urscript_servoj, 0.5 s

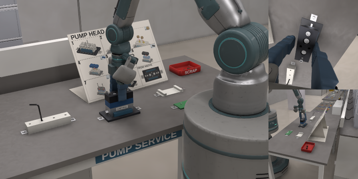R joints -31 38 118 2 24 -72, 438 249 81, 0 2 -100, -98 -20 -1, 54. Torso joints 253. Base. Camera -852 577 675, 88 -26 -39, -29 -95 -3
servoj([-0.5411, 0.6600, 2.0532, 0.0313, 0.4140, -1.2590])
rq_move(102)
set_torso([0.253])
set_base([0.000, 0.000, 0.0000])

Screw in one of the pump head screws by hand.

servoj([-0.5078, 0.5512, 2.0570, 0.0209, 0.5276, -1.2818])
rq_move(165)
set_base([0.000, 0.000, -0.0003])
